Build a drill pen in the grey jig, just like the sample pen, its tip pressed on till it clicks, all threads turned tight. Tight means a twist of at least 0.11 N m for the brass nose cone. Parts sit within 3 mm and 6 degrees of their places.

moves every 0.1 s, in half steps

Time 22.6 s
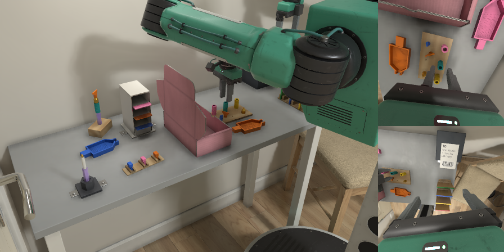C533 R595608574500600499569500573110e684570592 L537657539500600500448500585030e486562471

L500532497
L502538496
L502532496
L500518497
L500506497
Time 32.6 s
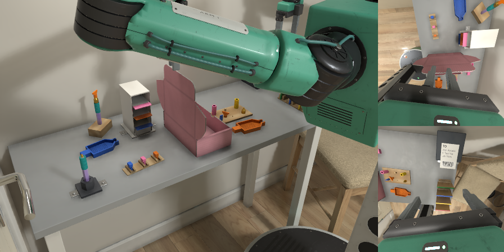C533 R595608574501600500569500573110e684570592 L494601485500600500472500596026e469540392

L600508580500512500500e500472618
L596538578502512499500e503488622
L589560573502512499500e505504620
L583574568502510499500e507518621
L579582563502510499500e513528619
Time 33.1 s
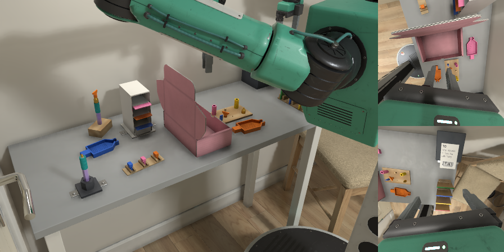C533 R595608574501600499569500573110e684570592 L516612504500600499481501598026e471537425

L578586561502510499500e519534617
L576586563502510499500
L577586564502510499500
L576586563502510499500
L575586564503508500500e546556606
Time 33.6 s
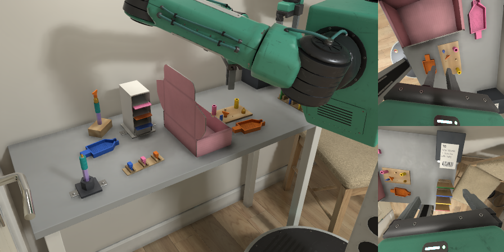C533 R595608574500600499569500573110e684570592 L540637522500600499491501600026e479548456

L573584562503508500500e555552601
L567578557501508502500
L557572547500508500500
L535558529
L514542512
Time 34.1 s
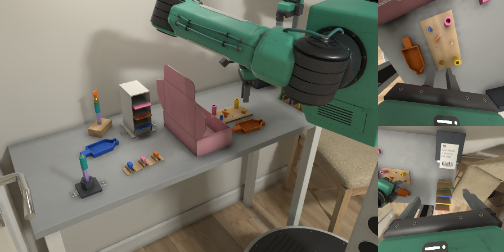C533 R595608574500600499569500573110e684570593 L554656535500600499497501600026e492561477

L501522502
L499506498503500500500
hold
hold
hold
hold
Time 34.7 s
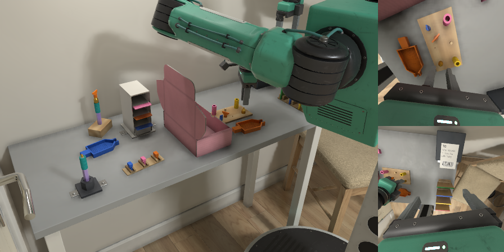C533 R595608574500600499569500573110e684570592 L555658535500600500497500600026e492563478

L498498497
L496500495
hold
hold
hold
L500510497
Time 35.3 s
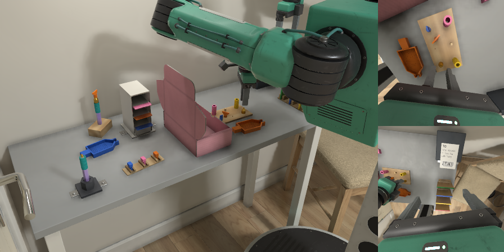C533 R595608574500600499569500573110e684570593 L554658535500600500497500600026e492563478

L500524497
L500536497
L500540497e506524508
L500536497e505522506
L500526497e502518503
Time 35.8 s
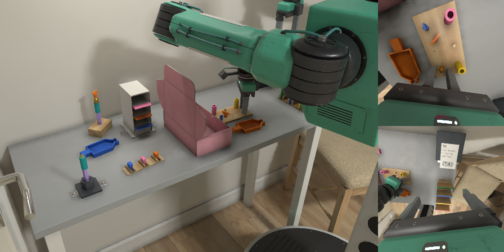C533 R595608574500600499569500573110e684570593 L554667535500600500497500600026e493569479

L500514497e501508502
L500504497500502500500
hold
L500498497500500500473
hold
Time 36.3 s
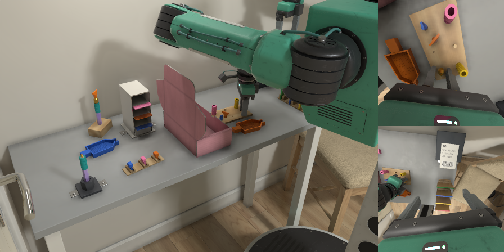C533 R595608574500600499569500573110e684570593 L554669534500600500498500600026e493570479

hold
hold
hold
hold
L500478497
L499458496
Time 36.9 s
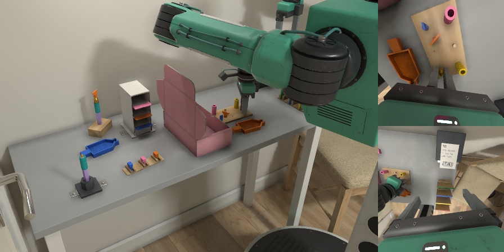C533 R595608574500600499569500573110e684570593 L554666535500600500497500600013e493569479

L491440489500496500500
L478428479500490500500
L455418461500482500500e457444445
L437414445502474499500e448436424
L427412435500472500500e449434411
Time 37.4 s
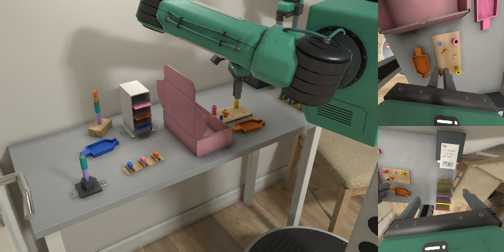C533 R595608574500600499569500573110e684570593 L543646526500600501482499598013e484556467

L426412433500470500500
L425410436499470498500
L424410435497470500500
L426410433498470501500e471450391
L426410433500470500500e479454387
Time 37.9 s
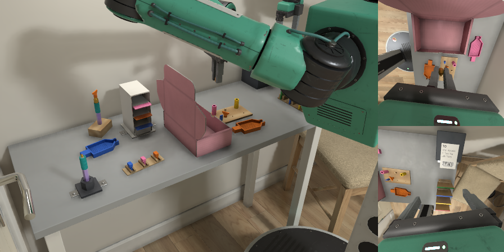C533 R595608574500600499569500573110e684570592 L523622509500600501456500590013e473541438

L426410433500468500500e484462384
L423414433497468500500e489472387
L419422431497468500500e494482388
L413434426500466500500e498494383
L405458419500462500500e500510382
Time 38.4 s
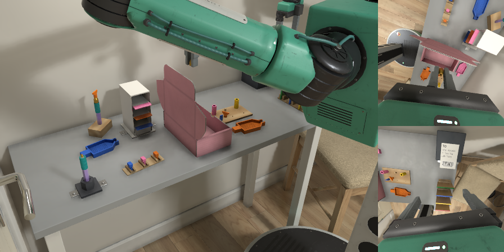C533 R595608574500600499569500573110e684570592 L501602491501600501431500572013e470534406

L401482415498460501500e502524388
L402510416498460501500e502538398
L402532419498460501500e503546406
L403548421498462501500e507552414
L409556421500462500500e511552423
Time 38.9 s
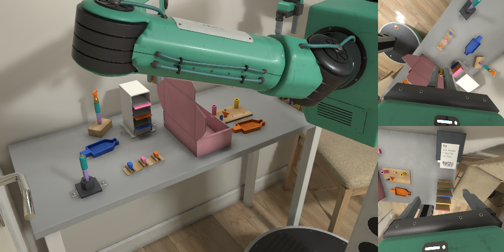C533 R595608574500600499569500573110e684570592 L475609469501600500409500542013e471545378

L410558423500462500500e515546431
L410558423500462500500
L410558423498464501500
L410556423498464501500
L410556423500464503500
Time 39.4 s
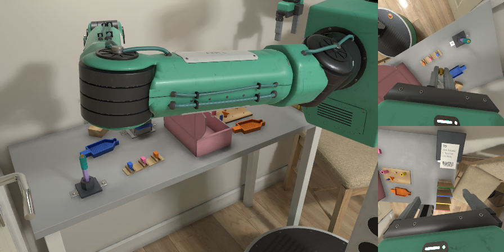C533 R595608574500600499569500573110e684570592 L451625448501600500400501509013e476558360

L413556426500464503500
L419550431500466500500
L429542441500470500500
L449532456500478503500
L468520472500486503500
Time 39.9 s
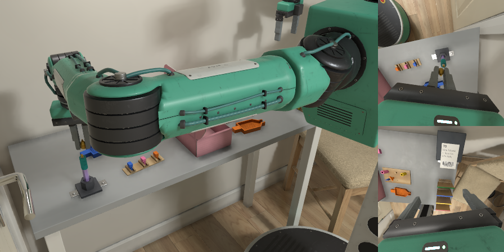C533 R594608574501600500569500573110e684570592 L432637433500600500402500483013e479564354

L485508487
hold
hold
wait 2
L503496500
L506496501
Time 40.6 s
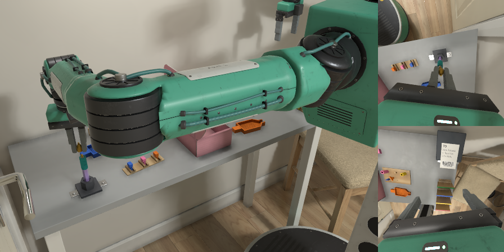C533 R594608574501600500569500573110e684570592 L431637432500600500402500481013e479565354

L507496502
hold
hold
hold
L500508500499500498500
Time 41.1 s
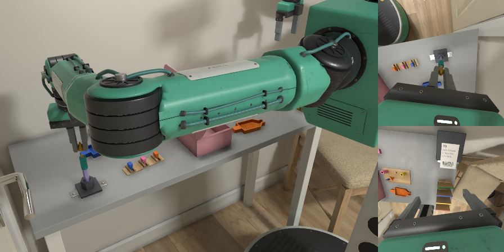C533 R594608574501600500569500573110e684570592 L432637432500600500402500481013e479565354

L500518503498500497500
L500520503
L501514502
L502510499
L502510499
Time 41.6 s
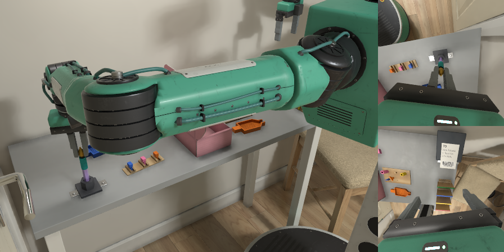C533 R595608574501600500569500573110e684570592 L431642433502600499402501481013e478565356

hold
hold
hold
L502500499500548500500
L502500499500598500500
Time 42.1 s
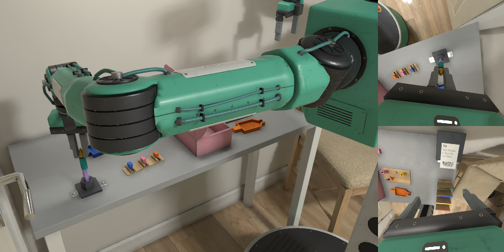C533 R595608574501600500569500573110e684570592 L431643433501600499400501505013e478565356

L502500499500618500500e498498504
L502500499500620500500
L502500499500618500500
L503500498500618500500e498498504
L503500498500620500500
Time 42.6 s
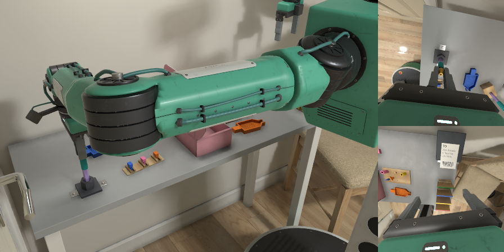C533 R595608574501600499569500573110e684570592 L431643433500600499459501591013e478565356

L502500499500620500500
L502500499499620498500
L502500499499620498500e498494504
L502500499500618500500
L502500499500618500500
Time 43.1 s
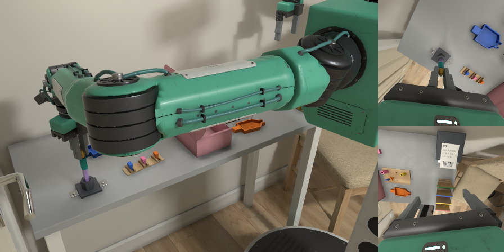C533 R595608574500600499569500573110e684570592 L431643433501600500563500577013e478566355

L503500498500620500500
L503500498500620500500e498496504
L502500499500620500500
L502500499500620500500
L502500499500618500500
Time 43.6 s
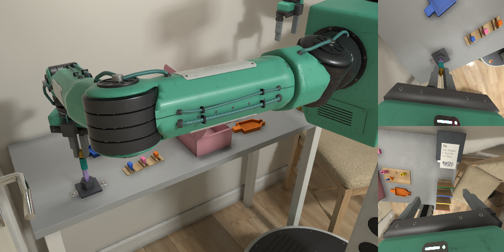C533 R595608574501600499569500573110e684570592 L431643433501600500597499477013e478566355

L502500499500618500500e498498504
L502500499500620500500
L502500499500614500500
L500500497500586500500
L500500497500558500500e498496504
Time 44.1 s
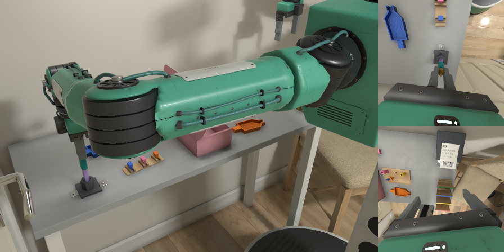C533 R595608574501600499569500573110e684570592 L431643433502600499539499408013e478567356

L502500499500542500500
L502500499500540500500
L502500499500540500500
L502500499500544500500
L502500499500570500500e498496504
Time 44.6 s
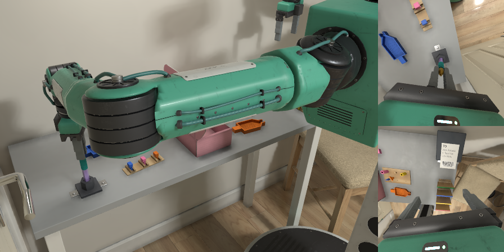C533 R595608574501600500569500573110e684570592 L431643433502600499498499400013e478566356

L502500499502600499500
L502500499502616499500
L502500499500612500500e498498504
L502500499500570500500
L502500499500526500500
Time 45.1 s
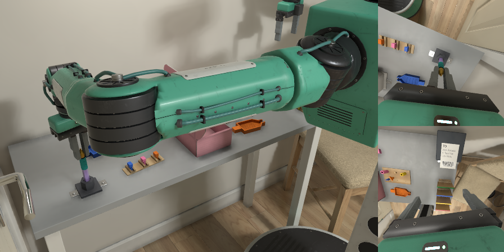C533 R595608574501600499569500573110e684570592 L431643433501600499425500434013e478566356

hold
hold
L502500499500498500510
L502500499500498500507
hold
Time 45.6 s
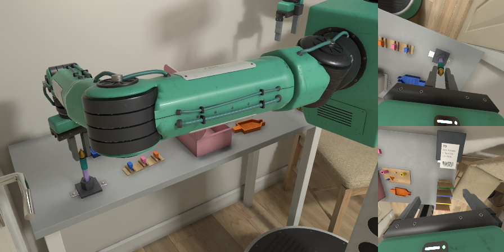C533 R595608574501600500569500573110e684570592 L431643433501600499425500434020e478566356

L500496500500500500500
L503496500500492500500
L503496500500450500500
L502498499500406500500
L502498499500384500500e498496504
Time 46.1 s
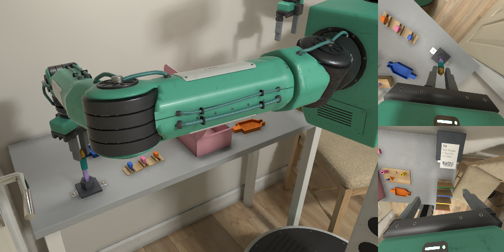C533 R595608574501600500569500573110e684570592 L431643433502600499462500407020e478567356

L502498499498380501500
L503498500498380501500
L503498500498378501500
L502498499500378500500e498496504
L502498499500380500500
